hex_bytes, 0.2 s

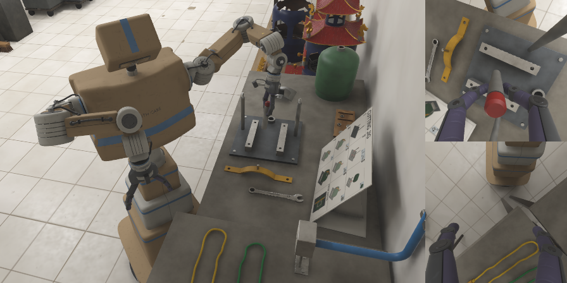R -256 867 735, 0 100 0, 87 0 50, 126, tips 0 -74 146, 0 74 147. L 189 904 1227, -15 96 -22, -19 19 96, 18, tips 0 17 146, 0 -17 146. Base. Camera 1066, -4 65 76, 100 6 0

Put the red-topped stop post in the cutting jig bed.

8008008008008008000008008008008008008006399FB7F46E56BB77DF93800800800800800800800800800
